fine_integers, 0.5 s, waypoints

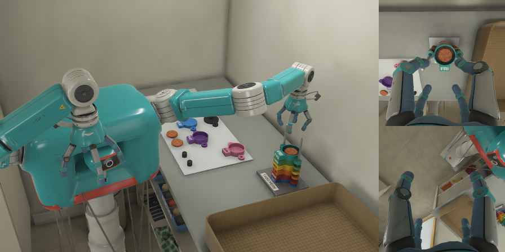R 346 -78 1313, 0 0 -100, 0 100 0, 126, tips 0 -73 123, 72 0 123, 0 72 123, -72 0 123. L 214 704 1122, -1 0 -100, 80 60 -1, 67, tips 0 41 123, 40 0 123, 0 -40 123, -40 0 124. Base. Camera 1149 -239 1925, -74 40 -54, 47 88 0
34639,-7785,131275,-9,-31395,-1,12610,0,-7256,12321,7239,0,12327,0,7239,12327,-7238,0,12328,21432,70382,112172,-14085,-28026,65,6743,0,4084,12289,3986,0,12318,0,-3999,12321,-3997,0,12358,0,0,0

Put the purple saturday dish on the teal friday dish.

34591,-7791,131295,-9,-31402,-7,12610,0,-7253,12323,7235,0,12329,0,7235,12329,-7235,0,12329,10898,66101,113127,-13955,-28088,66,8577,0,4949,12274,4939,0,12299,0,-4966,12299,-4948,0,12338,-2,0,-5
